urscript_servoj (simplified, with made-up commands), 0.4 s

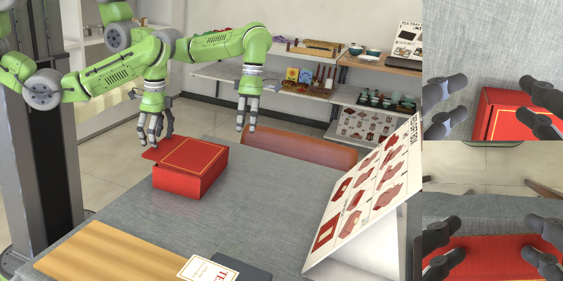R joints -34 -23 65 76 113 154 56, 394 4 89, 4 0 -100, -4 100 0, 60, tips 19 -38 147, 18 38 147, -18 38 146, -18 -37 146. L joints -2 18 60 30 145 129 -117, 627 133 139, 7 -20 -98, 24 -95 21, 50, tips 18 33 146, 18 -32 147, -18 -33 146, -18 33 147. Torso joints 653. Base. Camera 943 -831 551, -37 83 -42, 90 43 6
right: servoj([-0.5903, -0.4016, 1.1293, 1.3194, 1.9785, 2.6863, 0.9731])
right: rq_move(133)
right: set_thumb([0.019, -0.038, 0.147])
right: set_index([0.018, 0.038, 0.147])
right: set_middle([-0.018, 0.038, 0.146])
right: set_ring([-0.018, -0.037, 0.146])
left: servoj([-0.0311, 0.3144, 1.0410, 0.5238, 2.5343, 2.2463, -2.0392])
left: rq_move(155)
left: set_thumb([0.018, 0.033, 0.146])
left: set_index([0.018, -0.032, 0.147])
left: set_middle([-0.018, -0.033, 0.146])
left: set_ring([-0.018, 0.033, 0.147])
set_torso([0.653])
set_base([0.000, 0.000, 0.0000])

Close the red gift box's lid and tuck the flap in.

right: servoj([-0.5914, -0.4413, 1.2775, 1.2487, 1.8945, 2.7715, 0.8948])
right: set_middle([-0.018, 0.038, 0.147])
right: set_ring([-0.018, -0.038, 0.146])
left: servoj([-0.1823, 0.3658, 0.8565, 0.5840, 2.7103, 2.0109, -1.9453])
left: rq_move(154)
left: set_middle([-0.018, -0.034, 0.146])
left: set_ring([-0.018, 0.032, 0.146])
set_base([0.000, 0.000, 0.0001])
